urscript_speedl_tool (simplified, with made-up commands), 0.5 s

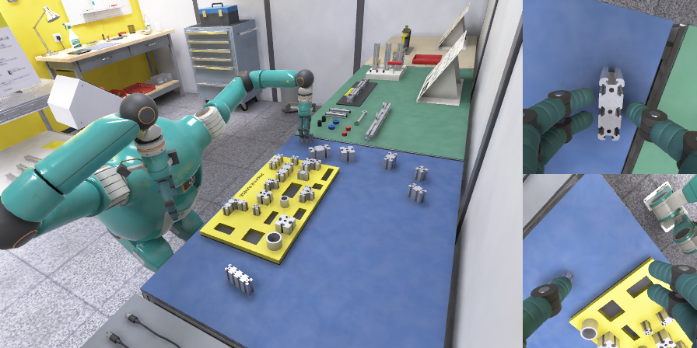R -264 444 588, 1 100 1, -37 0 93, 67, tips 0 -43 146, 12 41 147, -12 41 147. L 130 610 1228, 0 100 0, 35 0 94, 29, tips 0 23 145, 12 -22 147, -12 -22 147. Base. Camera 655, -6 55 84, 99 11 0

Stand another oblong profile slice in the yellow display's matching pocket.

right: speedl(in_tool([0.000, 0.000, 0.000, 0.00, 0.00, 0.00]), a=5)
right: rq_move(118)
right: set_thumb([0.000, 0.000, 0.000])
right: set_index([0.000, 0.000, 0.000])
right: set_middle([0.000, 0.000, 0.000])
left: speedl(in_tool([-0.001, 0.000, 0.008, 0.00, 0.00, 0.00]), a=5)
left: rq_move(211)
left: set_thumb([0.000, -0.005, 0.000])
left: set_index([0.000, 0.003, 0.000])
left: set_middle([0.000, 0.001, 0.000])
set_base([0.000, 0.000, 0.000])
